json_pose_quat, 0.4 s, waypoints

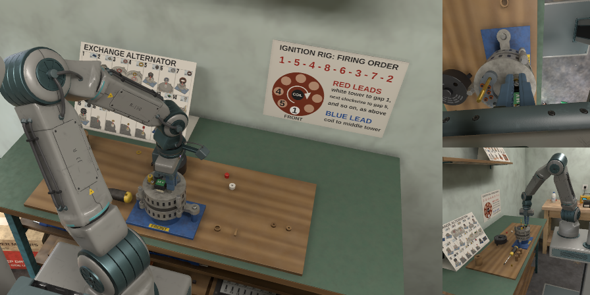R 389 -1 181, 0 0 -100, -100 -1 0, 8. Base. Camera -416 -314 1087, 73 17 -67, 26 -96 4
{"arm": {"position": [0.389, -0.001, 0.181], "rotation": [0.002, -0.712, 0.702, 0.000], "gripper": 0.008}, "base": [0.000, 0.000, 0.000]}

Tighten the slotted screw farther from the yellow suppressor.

{"arm": {"position": [0.387, -0.001, 0.181], "rotation": [0.000, -0.597, 0.802, -0.001], "gripper": 0.018}}
